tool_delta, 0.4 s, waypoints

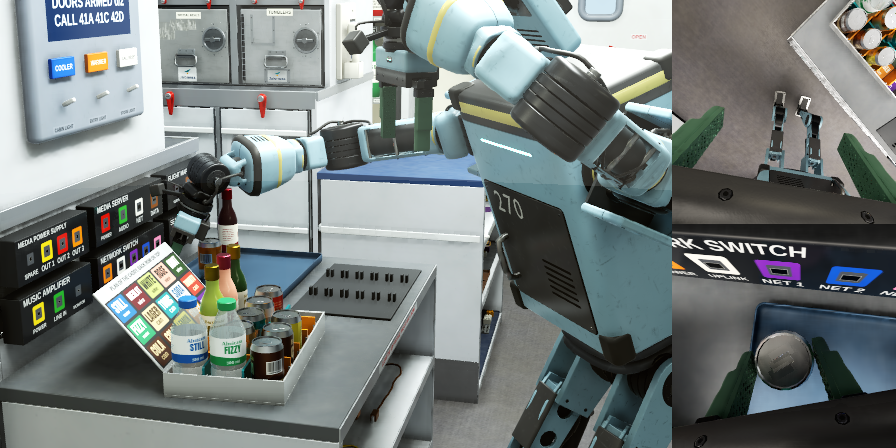R -346 552 1845, -42 91 -4, -8 1 100, 53. L 95 204 1309, 0 100 0, -33 0 94, 110. Base. Camera 639, 0 25 97, 100 0 0

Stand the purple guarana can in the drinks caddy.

R500500500500500500493 L500500500 B500500500
